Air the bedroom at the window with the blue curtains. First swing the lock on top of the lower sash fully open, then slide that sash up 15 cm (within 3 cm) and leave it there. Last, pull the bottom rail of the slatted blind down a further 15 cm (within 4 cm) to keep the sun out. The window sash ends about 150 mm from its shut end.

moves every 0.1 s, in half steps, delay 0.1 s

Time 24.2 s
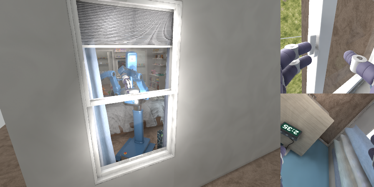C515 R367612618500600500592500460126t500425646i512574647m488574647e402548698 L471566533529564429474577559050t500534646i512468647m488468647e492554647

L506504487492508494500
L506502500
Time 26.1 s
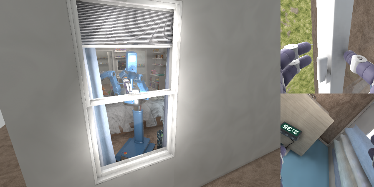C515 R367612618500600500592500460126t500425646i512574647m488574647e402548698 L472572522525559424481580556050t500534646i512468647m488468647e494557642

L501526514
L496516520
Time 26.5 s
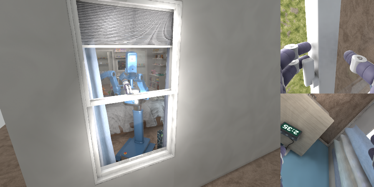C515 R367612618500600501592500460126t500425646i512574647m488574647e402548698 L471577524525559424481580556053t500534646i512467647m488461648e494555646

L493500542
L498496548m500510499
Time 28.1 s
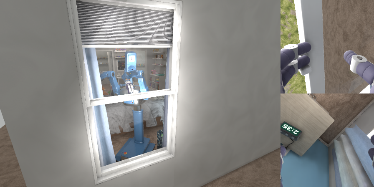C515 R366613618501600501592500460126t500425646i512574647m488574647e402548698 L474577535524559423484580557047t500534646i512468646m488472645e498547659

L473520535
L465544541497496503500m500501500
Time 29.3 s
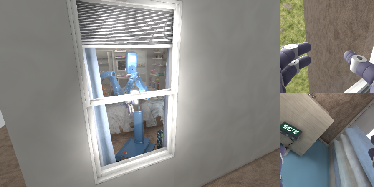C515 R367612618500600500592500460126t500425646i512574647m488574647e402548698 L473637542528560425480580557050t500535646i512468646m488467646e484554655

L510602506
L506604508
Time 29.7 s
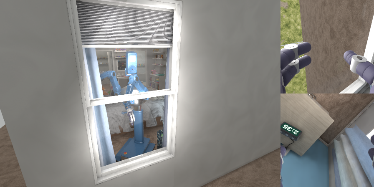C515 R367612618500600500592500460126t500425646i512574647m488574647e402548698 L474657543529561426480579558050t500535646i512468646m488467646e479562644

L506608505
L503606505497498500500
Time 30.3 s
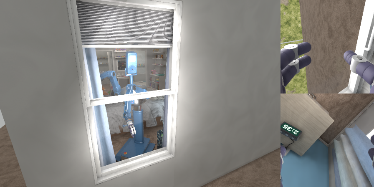C515 R367612618500600500592500460126t500425646i512574647m488574647e402548698 L475692543533556424480583553050t500535646i512468646m488467646e472587627

L500608506490500497500
L500606506490500497500
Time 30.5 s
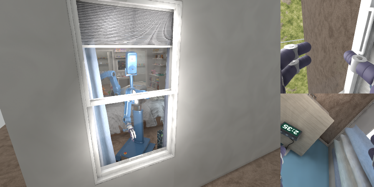C515 R367612618500600500592500460126t500425646i512574647m488574647e402548698 L475704543534553422481585550050t500535646i512468646m488467646e470598622

L499606507488500498500
L499604507488500498500
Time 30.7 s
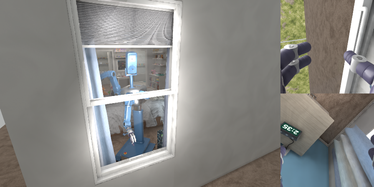C515 R367612618500600500592500460126t500425646i512574647m488574647e402548698 L474719543535548420482587545050t500535646i512468646m488467646e470610619

L501602508488500498500
L501594508488500498500
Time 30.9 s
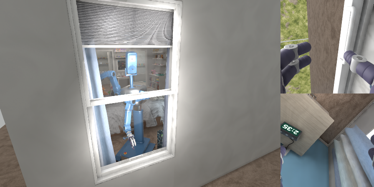C515 R367612618500600500592500460126t500425646i512574647m488574647e402548698 L474728543536546418483589542050t500535646i512468646m488467646e470624617

L501574508490500499500
L504550508493502499500
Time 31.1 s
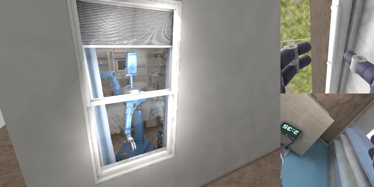C515 R367612618500600500592500460126t500425646i512574647m488574647e402548698 L474738544536541417483591538050t500535646i512468646m488467646e471635618

L502522507
L503504505
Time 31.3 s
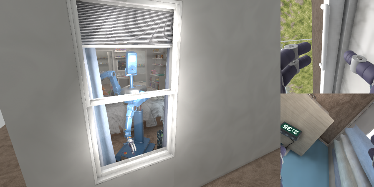C515 R367612618500600500592500460126t500425646i512574647m488574647e402548698 L474740544536541416484591537050t500535646i512468646m488467646e472639618

hold
L502496504
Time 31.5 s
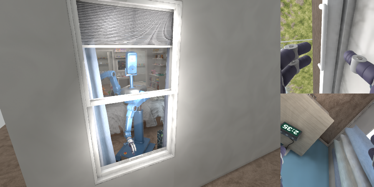C515 R367612618500600500592500460126t500425646i512574647m488574647e402548698 L474740544536541416484591538050t500535646i512468646m488467646e472639618

hold
hold
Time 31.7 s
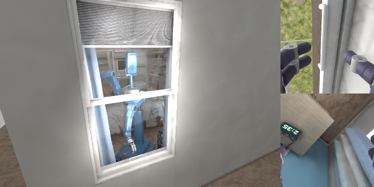C515 R367612618500600500592500460126t500425646i512574647m488574647e402548698 L474740544536541416484591538050t500535646i512468646m488467646e472639618

L502496504
L500494503
hold
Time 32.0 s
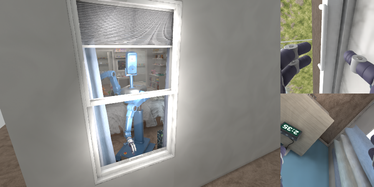C515 R367612618500600500592500460126t500425646i512574647m488574647e402548698 L474740544536541416484591538050t500535646i512468646m488467646e472639618

hold
hold
L512504486t500488500i500511500m500512500
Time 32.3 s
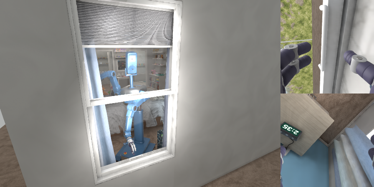C515 R367612618500600500592500460126t500425646i512574647m488574647e402548698 L474740543536541416484591538050t500535646i512468646m488467646e472639618

L521510466
L525512458t500488500i500512500m500512500
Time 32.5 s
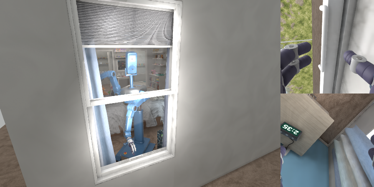C515 R367612618500600500592500460126t500425646i512574647m488574647e402548698 L475741541536541416484591538040t500529646i512472646m488472647e475642617

L524512460t500492498i500506499m500506499
L520510470t500497500i500503500m500503500
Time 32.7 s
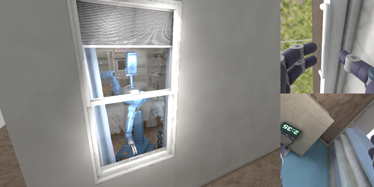C515 R367612618500600500592500460126t500425646i512574647m488574647e402548698 L477743536536541416484591538026t500522646i512479646m488479646e478645616

L518508479t500489497i500507498m500508498
L511502491t500501500i500499500m500499500
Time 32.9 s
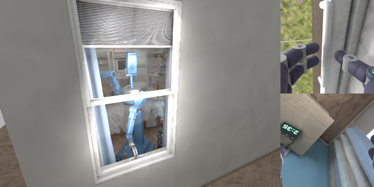C515 R367612618500600500592500460126t500425646i512574647m488574647e402548698 L479744532536541416484591538022t500520645i512480646m488481646e480648616

Lt500491497i500507498m500507498
Lt500505501i500498501m500497501
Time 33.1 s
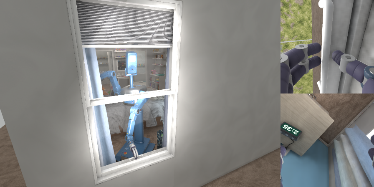C515 R367612618500600500592500460126t500425646i512574647m488574647e402548698 L480745530536541416484591538017t500516644i512482645m488483646e481649616

Lt500499501i500502501m500502501
Lt500500502i500501501m500502501
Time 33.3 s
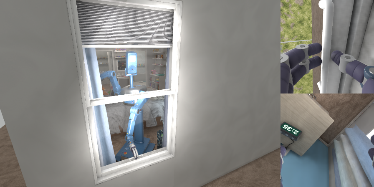C515 R367612618500600500592500460126t500425646i512574647m488574647e402548698 L480745530535541416484591538015t500516644i512484645m488484646e481649616

Li500503501
Lt500496500i500504500m500504500
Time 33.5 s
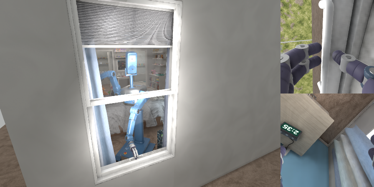C515 R367612618500600500592500460126t500425646i512574647m488574647e402548698 L480745530535541416484591538014t500515645i512484646m488485646e481649616

Lt500496500i500504500m500504500
Lt500496500i500505500m500504500
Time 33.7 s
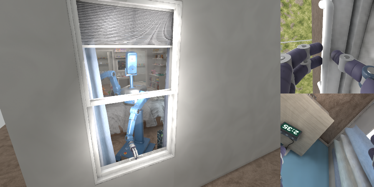C515 R367612618500600500592500460126t500425646i512574647m488574647e402548698 L480745530535541416484591538010t500513645i512486646m488487646e481649616

Lt500496500i500504500m500504500
Lt500496500i500504500m500504500
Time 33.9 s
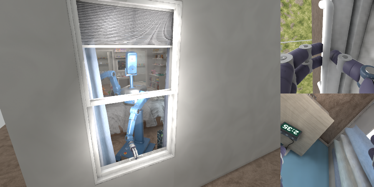C515 R367612618500600500592500460126t500425646i512574647m488574647e402548698 L480745530535541416484591538005t500511645i512489646m488489646e481649616

Lt500496500i500505500m500504500
Lt500496500m500502500
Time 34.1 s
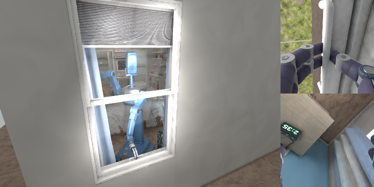C515 R367612618500600500592500460126t500425646i512574647m488574647e402548698 L480745530535541416484591538001t500509645i512491647m488491647e480649616

L505492507t500501500i500501500m500501500
L505474507t500489495i500508496m500510496
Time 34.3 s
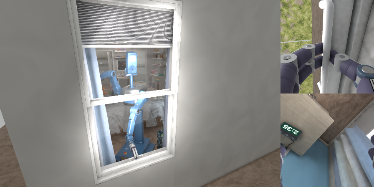C515 R367612618500600500592500460126t500425646i512574647m488574647e402548698 L480745530535541416484591538000t500507646i512492647m488491647e480648616

L505454507t500478486i500517490m500519490
L503436505t500466477i500522487m500522487
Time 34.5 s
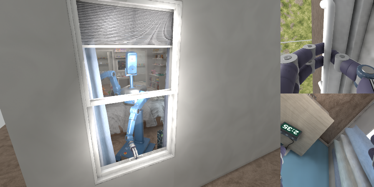C515 R367612618500600501592500460126t500425646i512574647m488574647e402548698 L480743531535542416484591538000t500512647i512495646m488495646e480644615

L500414506i500520488m500520488
L501398508t500463476
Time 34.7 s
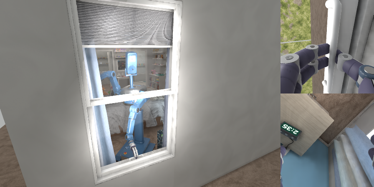C515 R367613616500600501592500460126t500425646i512574647m488574647e402548698 L480740530535543417484590539000t500514647i512498644m488498644e479637613

L498388512i500517490
L498396512
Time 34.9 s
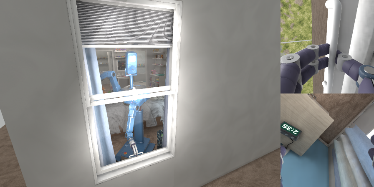C515 R367612617500600501592500460126t500425646i512574647m488574647e402548698 L480728530535542416484591538000t500513647i512499644m488498644e478628613

L498408512
L498412512
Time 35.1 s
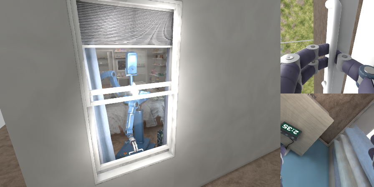C515 R367612617500600501592500460126t500425646i512574647m488574647e402548698 L480721530535542416484591538000t500513647i512499644m488498644e477620613

L498410512
L498418512
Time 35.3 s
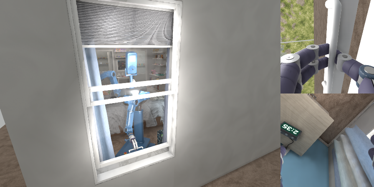C515 R367613617500600501592500460126t500425646i512574647m488574647e402548698 L480715530535542416484591539000t500513647i512499644m488498644e477613614

L498432512
L497454510
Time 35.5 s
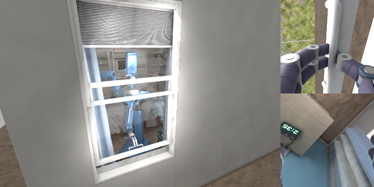C515 R367612617500600501592500460126t500425646i512574647m488574647e402548698 L480708530535541416484591538000t500513647i512499644m488498644e477608615

hold
hold
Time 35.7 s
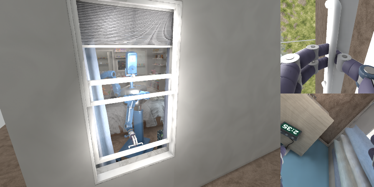C515 R367612617500600501592500460126t500425646i512574647m488574647e402548698 L480706530535542416484591538000t500512646i512499644m488498644e477607615

hold
R501496514 L498494509t500472485i500513493m500513493
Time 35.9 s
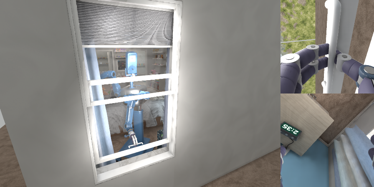C515 R367613617500600501592500460126t500425646i512574647m488574647e402548698 L480706530536541416484591538000t500512646i512499644m488498644e476607615

L498496509t500490496i500505498m500505498
Lt500503501i500499500m500499500
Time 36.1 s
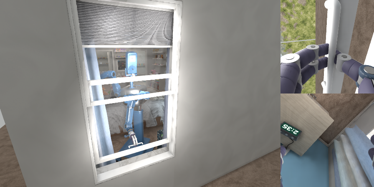C515 R368612618500600501592500460126t500425646i512574647m488574647e402548698 L480707530536541416484591538000t500509645i512499644m488498644e477608615

Lt500506501i500497500m500497500
Lt500506500i500495500m500495500
